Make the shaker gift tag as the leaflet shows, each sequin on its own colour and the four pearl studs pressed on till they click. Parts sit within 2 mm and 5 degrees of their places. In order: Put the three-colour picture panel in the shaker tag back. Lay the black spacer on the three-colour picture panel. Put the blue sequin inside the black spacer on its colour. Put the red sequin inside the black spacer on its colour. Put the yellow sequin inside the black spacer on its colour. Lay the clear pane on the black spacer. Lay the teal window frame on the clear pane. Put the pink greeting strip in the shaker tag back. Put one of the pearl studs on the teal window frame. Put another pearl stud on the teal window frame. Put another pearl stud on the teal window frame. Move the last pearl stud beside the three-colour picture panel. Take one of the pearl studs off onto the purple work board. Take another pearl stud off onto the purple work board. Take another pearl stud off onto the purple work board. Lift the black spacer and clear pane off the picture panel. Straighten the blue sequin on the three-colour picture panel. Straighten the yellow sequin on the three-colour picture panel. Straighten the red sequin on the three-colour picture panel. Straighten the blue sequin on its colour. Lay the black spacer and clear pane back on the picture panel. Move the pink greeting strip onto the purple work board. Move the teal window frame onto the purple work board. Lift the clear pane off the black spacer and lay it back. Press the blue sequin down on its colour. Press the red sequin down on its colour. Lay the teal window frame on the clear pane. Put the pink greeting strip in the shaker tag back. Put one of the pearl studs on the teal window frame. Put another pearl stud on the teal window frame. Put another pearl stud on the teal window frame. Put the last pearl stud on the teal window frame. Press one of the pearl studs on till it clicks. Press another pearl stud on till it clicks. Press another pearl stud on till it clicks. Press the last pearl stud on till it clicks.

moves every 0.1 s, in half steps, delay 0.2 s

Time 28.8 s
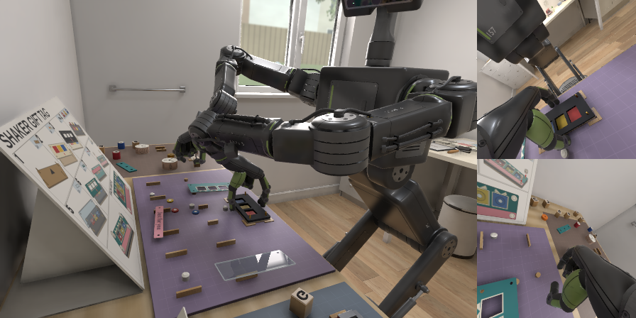C518 R464571457501600501407501536015t517526606i517568607m506543574r490540566l478539559e493490518 L508579410501600498409500459066t515495625i524414625m507413625r490457556l478458551e541525359

R501496496 L501468499500498500500l501501503
R506498483 L504472490500490500500r500500504
R511502466 L508478477500478500500r500500502l500500502e515484467
R519504432 L512482456500456503500r500500502
R526506405 L517484438500438503500
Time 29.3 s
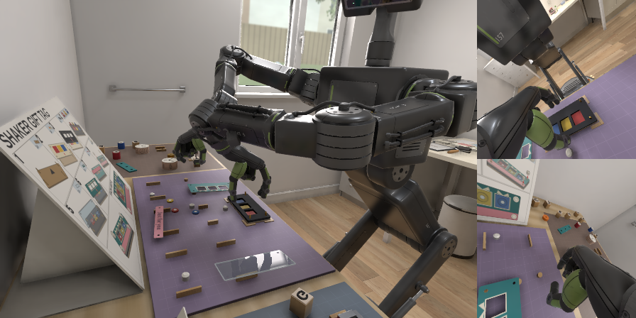C518 R464571455501600500407501536015t517526606i517568607m506543574r490540566l478539559e493490517 L509573409501600498411500455065t515493625i524414625m506414625r490459563l479460556e542522358

R529506388 L521490428501428501500r500500502l500500502
R529508385 L521496428501426501500r500501501
R530508387 L519498429501424501500r500501501e593500420
R532506388 L519496429500424503500l501501501e596492429
R529502391499500501500 L519498429500426503500e601492437
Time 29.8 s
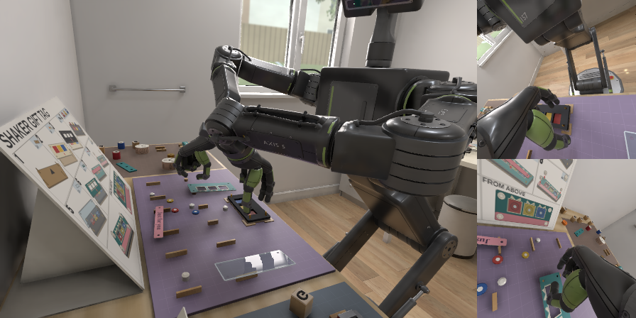C518 R471574429501600501407501536015t517526606i517568607m506543574r490540566l478539559e489493492 L513571392500600499452499412065t515493625i524414625m506414625r490460566l478460559e558521337

R528504398 L518498431501426501500e597496450
R519506423 L516498432501426501500e597492458
R511510455 L517498438501432501500
R506510483 L512496453500450500500
R501508499 L507494473500468500500
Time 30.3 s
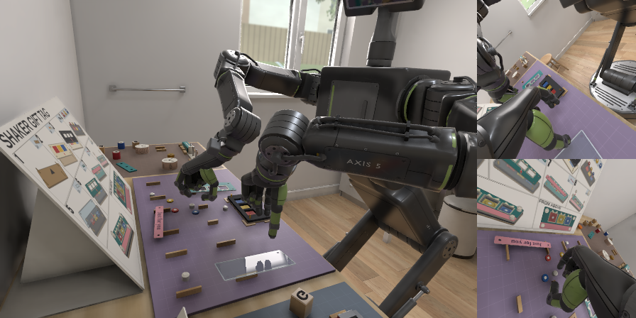C518 R478576403501600501407500536015t517526606i517568607m506543574r490540566l478539559e494498466 L517571372499600499520499402065t515493625i524414625m506414625r490460566l479461560e585519321

R499506504 L503496491500484500500
L501498499
hold
R501498501
hold
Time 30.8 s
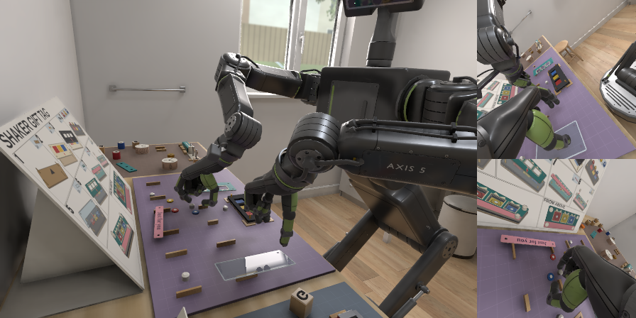C518 R478578402501600500407501536015t517526606i517568607m506543574r490540566l478539559e495500463 L519570367499600500540500408065t515493625i524414625m506414625r490460566l479461560e595518318

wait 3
R500498506 L500498503
L499498504
R499498504
hold
hold
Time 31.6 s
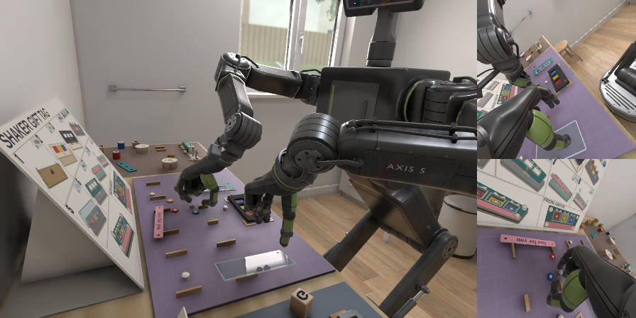C518 R478578402501600500407501536015t517526606i517568607m506543574r490540566l478539559e495500464 L519570367499600500540500408065t515493625i524414625m506414625r490460566l479461560e595518318

hold
R501510504
R500520506503500500500
R499524504
R500522503500500500500
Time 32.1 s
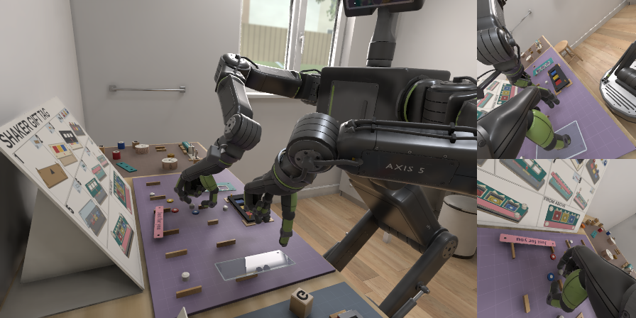C518 R478579402501600501407500536015t517526606i517568607m506543574r490540566l478539559e494500464 L518570367499600500540500408065t515493625i524414625m506414625r490460566l479461560e595518318

R500516503
R501508501t501504500i500495500
R501502501
hold
Rt500502500i500495500
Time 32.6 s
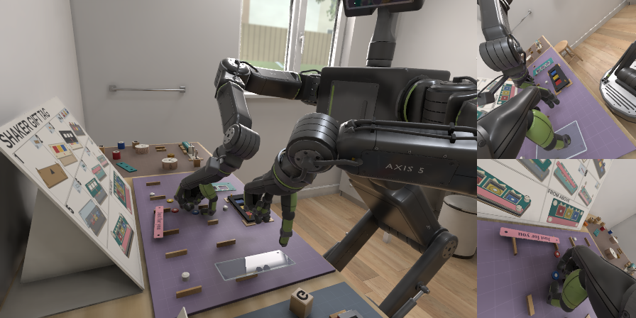C518 R478584402501600501407500536012t517528606i517566608m506543574r490540566l478539559e495504463 L518570367499600500540500408065t515493625i524414625m506414625r490460566l479461560e595518318

hold
Rt500502500i500495500
Rt500503500i500495500
Ri500495500
Rt500499500i500499499
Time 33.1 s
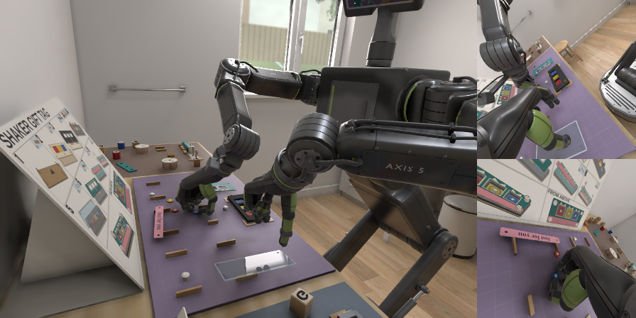C518 R478584402501600501407500536005t517531606i518560608m506543574r490540566l478539559e495504462 L518570367499600500540500408065t515493625i524414625m506414625r490460566l479461560e595518318

Rt501502499i501497498m500500498r500500498l501500499
Rt501503498m500500497r500500497l501500497
R503496503t501504498i501496498m500500497
R501492504m500500497r500500497l500500497
R500488503m500500497r500500497
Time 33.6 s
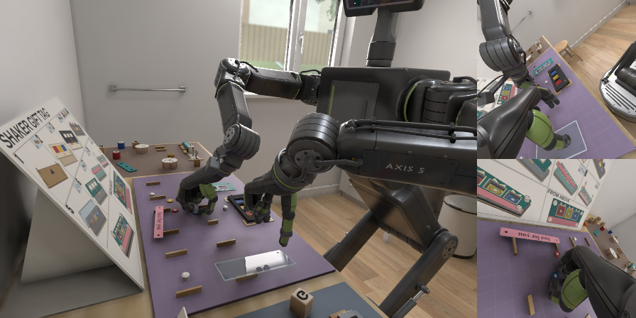C518 R478584402501600501407500536004t518532606i519560608m506543572r490540564l479539557e495504463 L518570367499600500540500408065t515493625i524414625m506414625r490460566l479461560e595518318

R499482501m500500497r500500497l500500498
R501476501m501500497r500500497l501501498
R503472503 L499498504
R511468508500492500500m500500497r500501498l500501498 L487498513
R521466515500482500500 L468496524
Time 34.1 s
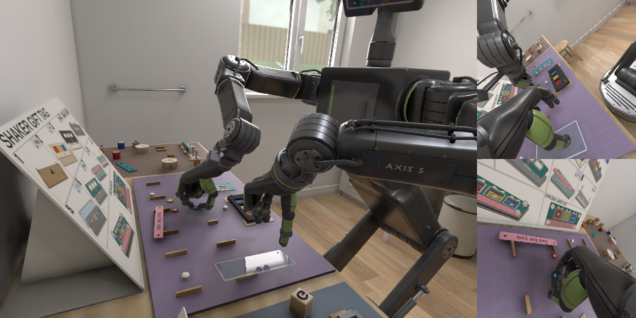C518 R478580402501600501407500536004t518532606i519560608m506543567r490540560l479540554e495502463 L518570367499600500540500408065t515493625i524414625m506414625r490460566l479461560e595518318

R538470524500466500500 L437494544
R557476534499452499500t499503498m500501499r499501499l500501500 L409494561
R568486539499442499500 L392496573e383496550
R571494542500440500500 L387496574
R570504540500442500500 L387494574
